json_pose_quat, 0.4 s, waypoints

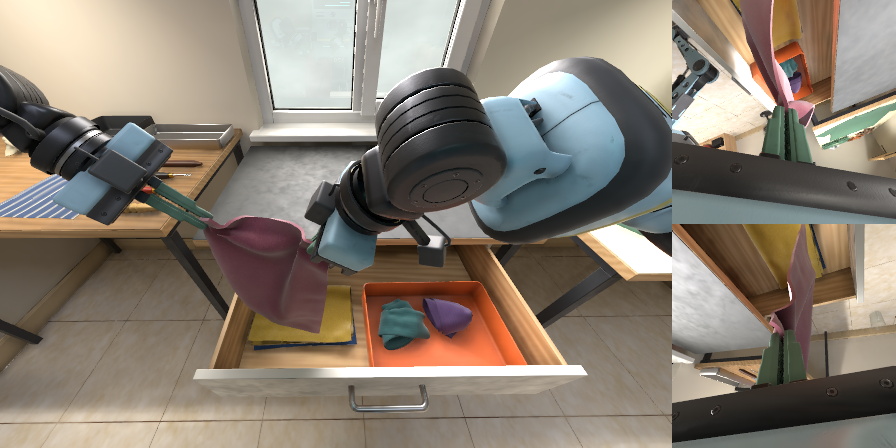R 454 26 372, 31 44 -84, -95 23 -23, 3. L 481 195 399, 6 -63 -77, 80 -44 42, 3. Base. Head 0 43. Camera 240 0 613, 73 0 -68, 0 -100 0
{"right": {"position": [0.454, 0.026, 0.372], "rotation": [0.272, -0.617, 0.735, 0.071], "gripper": 0.003}, "left": {"position": [0.481, 0.195, 0.399], "rotation": [0.313, 0.838, 0.429, -0.126], "gripper": 0.003}, "base": [0.000, 0.000, 0.000], "head": [-0.001, 0.750]}

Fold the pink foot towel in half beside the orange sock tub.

{"right": {"position": [0.450, 0.012, 0.372], "rotation": [0.228, -0.647, 0.725, 0.058], "gripper": 0.000}, "left": {"position": [0.467, 0.198, 0.385], "rotation": [0.343, 0.769, 0.501, -0.202], "gripper": 0.000}}
